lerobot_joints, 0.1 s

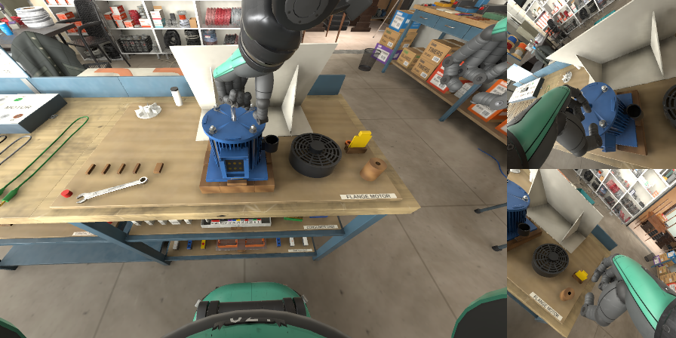R joints 139 96 -91 128 97 -89 24, 381 -332 276, 1 0 -100, 98 18 1, 11, tips 17 28 106, 18 65 107, 7 43 74, -10 40 66, -21 39 60. L joints 148 13 -113 108 100 -84 114, 436 -8 215, 0 0 -100, -87 -49 0, 11, tips 18 -29 106, 18 -66 108, 6 -43 74, -10 -40 66, -21 -39 60. Torso joints 226. Base. Head -2 43. Camera 144 -3 410, 63 -2 -78, -3 -100 0
{"right_j1.pos": 138.8, "right_j2.pos": 95.7, "right_j3.pos": -90.9, "right_j4.pos": 127.6, "right_j5.pos": 96.7, "right_j6.pos": -88.8, "right_j7.pos": 23.7, "right_grip.pos": 12, "right_thumb_x.pos": 17.5, "right_thumb_y.pos": 28.3, "right_thumb_z.pos": 106.2, "right_index_x.pos": 17.7, "right_index_y.pos": 65.3, "right_index_z.pos": 107.3, "right_middle_x.pos": 6.6, "right_middle_y.pos": 43.4, "right_middle_z.pos": 74.1, "right_ring_x.pos": -9.8, "right_ring_y.pos": 40.3, "right_ring_z.pos": 66.1, "right_little_x.pos": -21.2, "right_little_y.pos": 38.9, "right_little_z.pos": 59.8, "left_j1.pos": 148.2, "left_j2.pos": 12.6, "left_j3.pos": -113.0, "left_j4.pos": 108.4, "left_j5.pos": 100.5, "left_j6.pos": -84.3, "left_j7.pos": 114.1, "left_grip.pos": 11, "left_thumb_x.pos": 17.5, "left_thumb_y.pos": -28.8, "left_thumb_z.pos": 106.4, "left_index_x.pos": 17.6, "left_index_y.pos": -66.0, "left_index_z.pos": 107.5, "left_middle_x.pos": 6.3, "left_middle_y.pos": -43.1, "left_middle_z.pos": 73.7, "left_ring_x.pos": -9.5, "left_ring_y.pos": -39.8, "left_ring_z.pos": 65.9, "left_little_x.pos": -21.4, "left_little_y.pos": -38.9, "left_little_z.pos": 59.6, "t1.pos": 226.3, "forward.pos": 0.0, "left.pos": 0.0, "turn_left.pos": 0.0, "pan.pos": -1.9, "tilt.pos": 42.9}

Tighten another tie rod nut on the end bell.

{"right_j1.pos": 138.8, "right_j2.pos": 95.8, "right_j3.pos": -90.9, "right_j4.pos": 127.7, "right_j5.pos": 96.7, "right_j6.pos": -88.8, "right_j7.pos": 23.6, "right_grip.pos": 11, "right_thumb_x.pos": 17.3, "right_thumb_y.pos": 28.2, "right_thumb_z.pos": 105.9, "right_index_x.pos": 17.7, "right_index_y.pos": 65.4, "right_index_z.pos": 107.3, "right_middle_x.pos": 6.6, "right_middle_y.pos": 43.4, "right_middle_z.pos": 74.2, "right_ring_x.pos": -9.9, "right_ring_y.pos": 40.4, "right_ring_z.pos": 66.2, "right_little_x.pos": -20.5, "right_little_y.pos": 39.0, "right_little_z.pos": 59.3, "left_j1.pos": 147.2, "left_j2.pos": 12.8, "left_j3.pos": -112.5, "left_j4.pos": 108.8, "left_j5.pos": 99.6, "left_j6.pos": -84.6, "left_j7.pos": 114.7, "left_grip.pos": 11, "left_thumb_x.pos": 17.5, "left_thumb_y.pos": -29.4, "left_thumb_z.pos": 106.0, "left_index_x.pos": 17.6, "left_index_y.pos": -65.6, "left_index_z.pos": 107.1, "left_middle_x.pos": 6.3, "left_middle_y.pos": -43.1, "left_middle_z.pos": 73.8, "left_ring_x.pos": -9.6, "left_ring_y.pos": -39.5, "left_ring_z.pos": 65.3, "left_little_x.pos": -21.3, "left_little_y.pos": -38.9, "left_little_z.pos": 59.7, "t1.pos": 225.9, "forward.pos": 0.0, "left.pos": 0.1, "turn_left.pos": 0.0, "pan.pos": -1.9, "tilt.pos": 42.9}
